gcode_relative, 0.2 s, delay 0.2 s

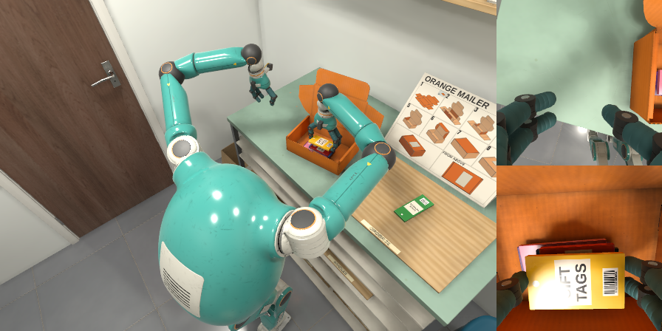R 543 -7 65, -1 0 -100, 0 -100 0, 91, tips 0 -58 146, 12 50 146, -12 49 147. L 513 255 187, 21 -1 -98, -2 -100 0, 45, tips 0 31 146, 12 -31 146, -12 -31 147. Base. Camera -252 -439 979, 43 50 -75, 65 -75 -12

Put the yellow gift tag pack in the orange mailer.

T1 G91 G1 X-0.2 Y0.0 Z-0.7 A0.0 B0.0 C0.0 S75.9
T1 M100 (middle) 0.0 1.2 -0.1
T2 G91 G1 X0.0 Y0.0 Z0.0 A0.0 B0.0 C0.0 S45.5
